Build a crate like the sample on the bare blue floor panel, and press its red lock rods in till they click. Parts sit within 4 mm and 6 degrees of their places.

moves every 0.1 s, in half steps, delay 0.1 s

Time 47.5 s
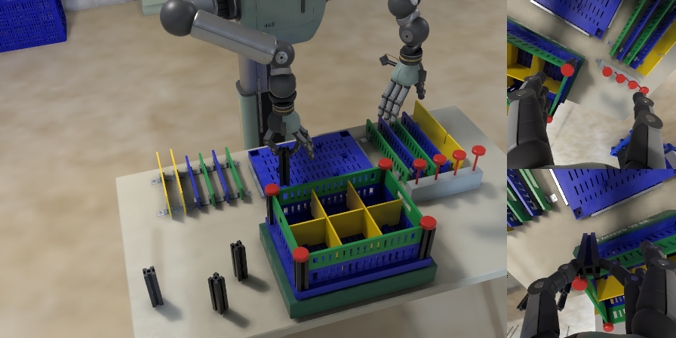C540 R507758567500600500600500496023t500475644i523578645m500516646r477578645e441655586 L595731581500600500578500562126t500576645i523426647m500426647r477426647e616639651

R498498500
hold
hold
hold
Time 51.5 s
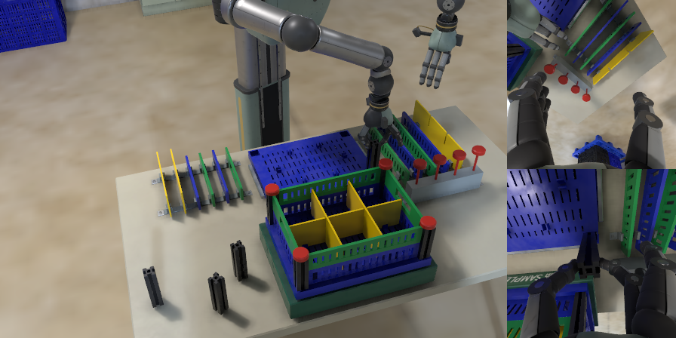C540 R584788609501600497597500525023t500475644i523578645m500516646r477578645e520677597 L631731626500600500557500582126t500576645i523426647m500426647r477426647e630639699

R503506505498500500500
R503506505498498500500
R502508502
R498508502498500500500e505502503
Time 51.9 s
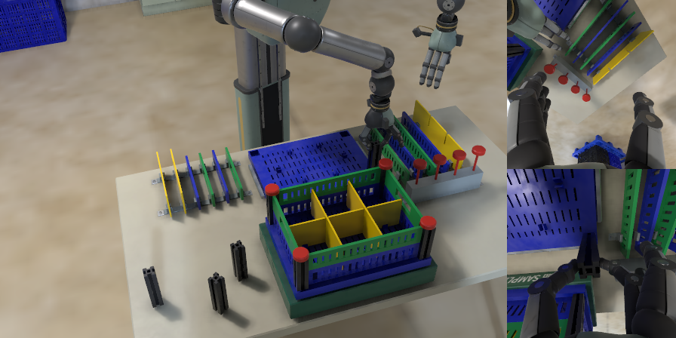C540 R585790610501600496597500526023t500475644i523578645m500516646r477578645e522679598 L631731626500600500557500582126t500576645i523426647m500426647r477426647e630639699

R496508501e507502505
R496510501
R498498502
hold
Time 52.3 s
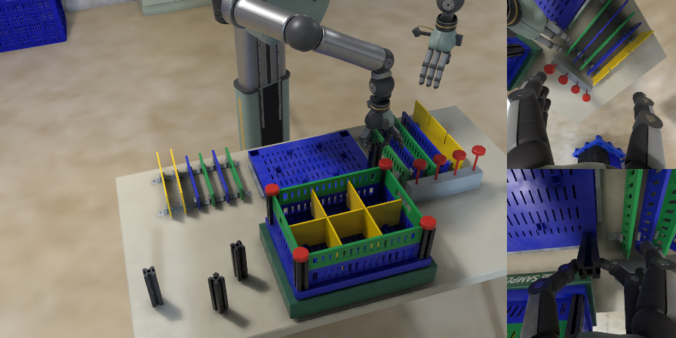C540 R585791610501600495597500526022t500475644i523578645m500515646r477578645e522678599 L631731626500600500557500582126t500576645i523426647m500426647r477426647e630639699

hold
hold
R496496501
hold
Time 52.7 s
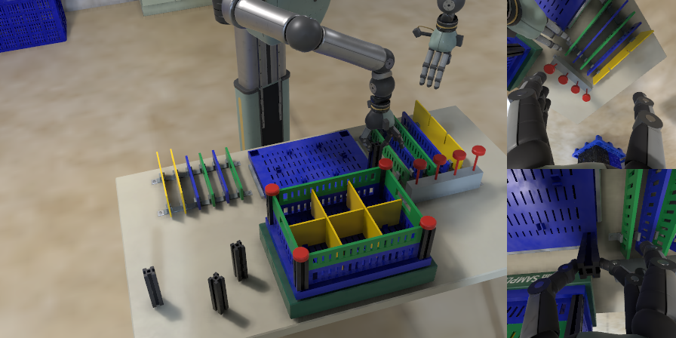C540 R585791610501600496597500526023t500475644i523578645m500515646r477578645e522678599 L631731626500600500557500582126t500576645i523426647m500426647r477426647e630639699

hold
R498500502
R498504500
R498508500
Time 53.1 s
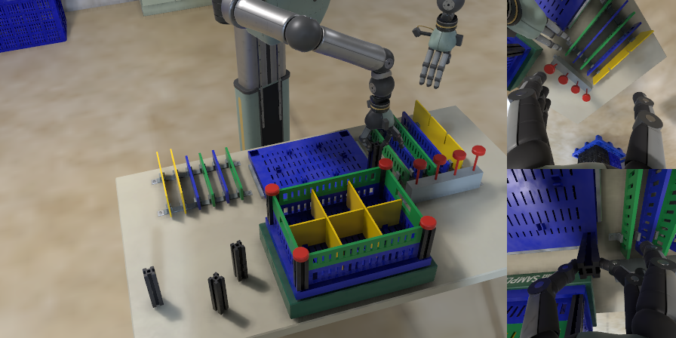C540 R585791610501600496597500526023t500475644i523578645m500515646r477578645e522678599 L631731626500600500557500582126t500576645i523426647m500426647r477426647e630639699

R498508502
R496506501
R496506501
R498508502
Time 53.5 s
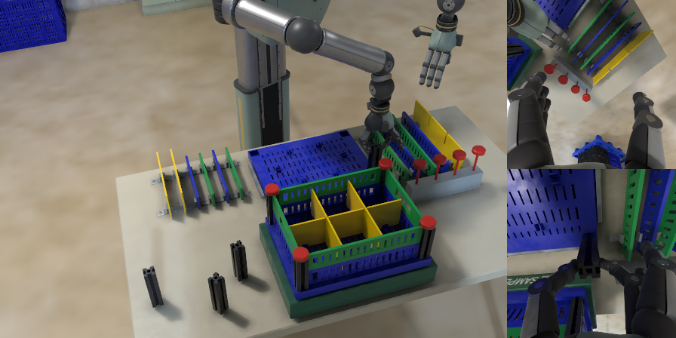C540 R585793610501600496597500526023t500475644i523578645m500515646r477578645e523680599 L631731626500600500557500582126t500576645i523426647m500426647r477426647e630639699

R498508502
R498506502
R496506499
R496504499
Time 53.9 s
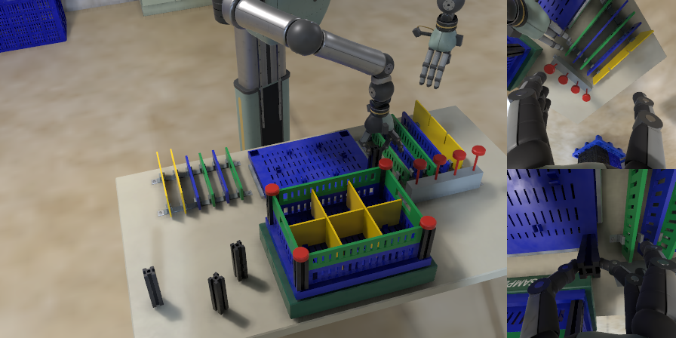C540 R585795610501600496597500526023t500475644i523578645m500515646r477578645e523681599 L631731626500600500557500582126t500576645i523426647m500426647r477426647e630639699

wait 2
Rt500508498m500487495
R498498502t500501500m500498500
R498496502t500499500m500501500
hold
R496496499t500499500
R496490499m500500499
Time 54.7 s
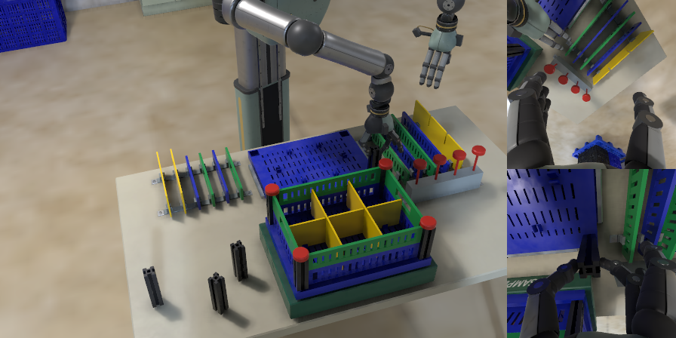C540 R585795610501600496597500526027t500473644i523578645m500518646r477578645e523681599 L631731626500600500557500582126t500576645i523426647m500426647r477426647e630639699

R498468502t500496500m500503500
R498442502t500491500i500511494m500512500r500511494
R492410498500498500500t500487500i500514492m500517500r500514492
R482388490500494500500t500487500i500514492m500516500r500514492e469424490
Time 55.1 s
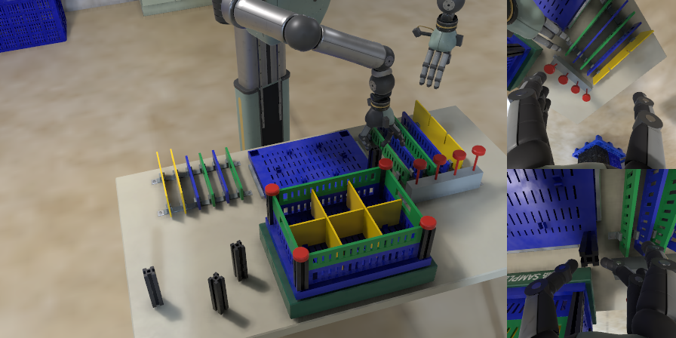C540 R585786609501600495597500526038t500468645i523583642m500524646r477583642e521677598 L631731626500600500557500582126t500576645i523426647m500426647r477426647e630639699

R463386472500484500500t500487500i500512492m500513500r500512492e450416484
R440402453502474502500t500489500i500510493m500510500r500510493
R419432433502466502500t500494500i500508494r500508494
R406460420500458502500i500506495m500504500r500506495
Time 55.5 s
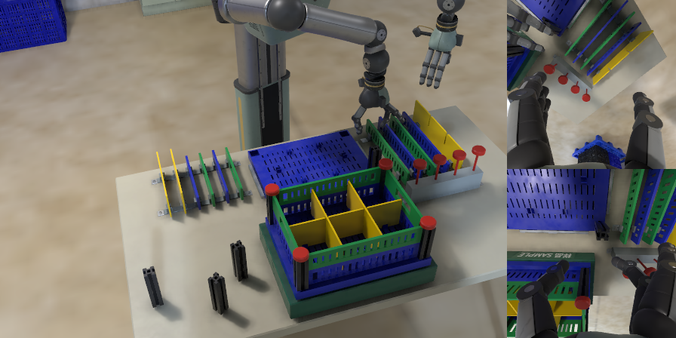C540 R576764602502600496592500540068t500454645i523598633m500540646r477598633e510661594 L631731626500600500557500582126t500576645i523426647m500426647r477426647e630639699

R400482417500456502500t500501500e409472474 L496498499
R399492415500454502500e412476481
R399496415500454502500t500502500e410494480
R400498417499454504500e411516478
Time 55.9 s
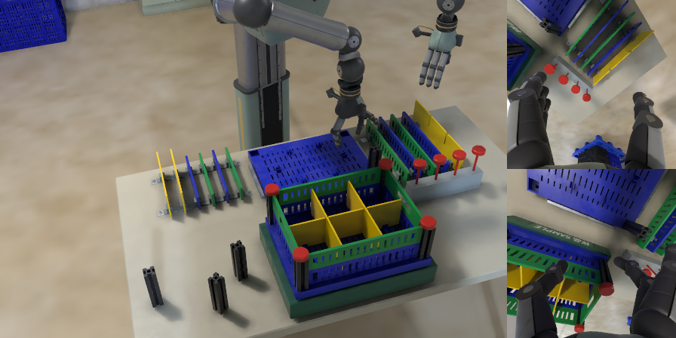C540 R551760581502600497570501571070t500454645i523602629m500542646r477602629e483653587 L630731626500600500557500582126t500576645i523426647m500426647r477426647e630639699

R401498415499454504500e408528480
R399498415500454502500e417524488
R399498415500454502500e422520495
R398496417500454502500e433518499
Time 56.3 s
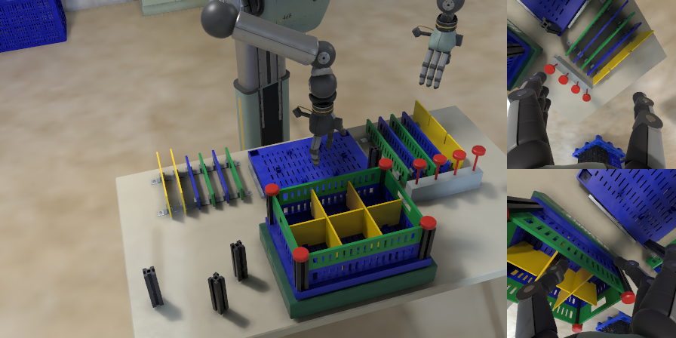C540 R530760562501600498542501591070t500455645i523602629m500543646r477602629e463658584 L630731626500600500557500582126t500576645i523426647m500426647r477426647e630639699

R398496417500454502500
R402496417498454502500e451518502
R402496417498454502500e461518502
R400498417500454502500e473512503
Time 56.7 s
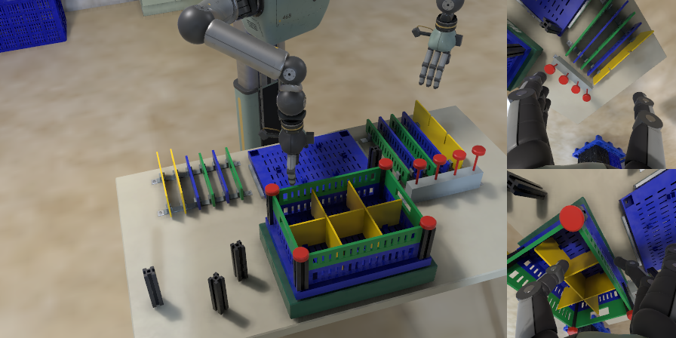C540 R508760543501600499509501600070t500455645i523602629m500543646r477602629e450662585 L630731626500600500557500582126t500576645i523426647m500426647r477426647e630639699

R401496415500452502500e486516499
R402498417500454502500e499516496
R404506420498454502500e508526491
R407518423498454502500e523534486
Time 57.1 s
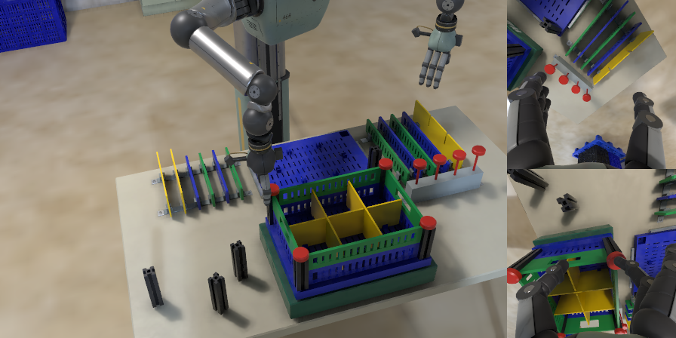C540 R486760524500600500474500597070t500455645i523602629m500543646r477602629e447665585 L630731625500600500557500582126t500576645i523426647m500426647r477426647e630639699

R417550433500462502500e540552481
R434578444498468502500e547574481
R456598465498478502500e544586482
R479598484498488502500e543582488
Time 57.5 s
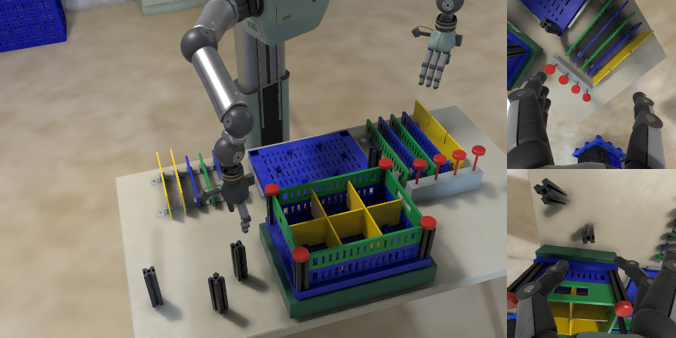C540 R471775511500600501452499588070t500455645i523602629m500543646r477602629e454679581 L630731625500600500557500582126t500576645i523426647m500426647r477426647e630639699

R493580496
R499554504
R501526506
hold
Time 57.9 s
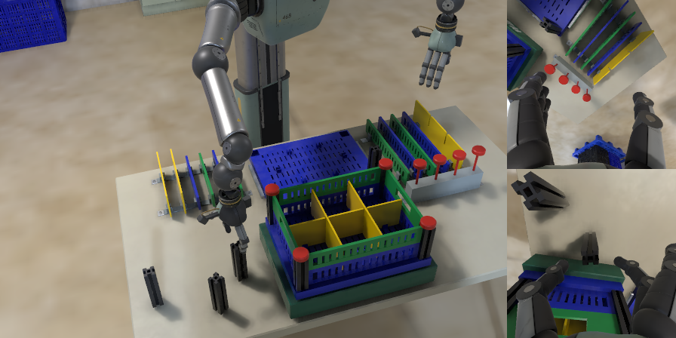C540 R470789510499600500450500587070t500455645i523602629m500543646r477602629e458689581 L630731625500600500557500582126t500576645i523426647m500426647r477426647e630639699

hold
R501496504
hold
hold
R503496507
